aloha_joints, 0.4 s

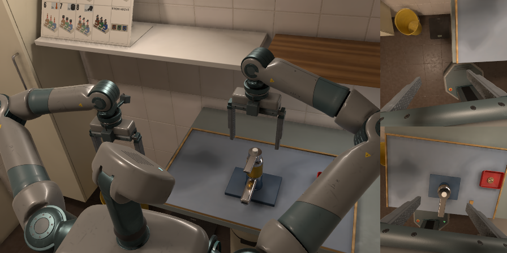R joints 116 38 -85 107 -64 103 -100, 517 -178 243, 0 1 -100, -12 -99 -1, 128. L joints 113 51 -81 133 -62 99 -95, 401 227 175, 0 0 -100, 0 -100 0, 128. Torso joints 565. Camera -311 -288 965, 73 28 -62, 29 -95 -8
[1.966, 0.893, -1.422, 2.318, -1.074, 1.727, -1.658, 1.00, 2.031, 0.671, -1.484, 1.870, -1.110, 1.799, -1.752, 1.00, 0.565]

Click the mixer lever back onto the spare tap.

[1.964, 0.893, -1.423, 2.317, -1.076, 1.726, -1.659, 1.00, 2.141, 0.677, -1.535, 1.901, -1.016, 1.779, -1.729, 1.00, 0.566]
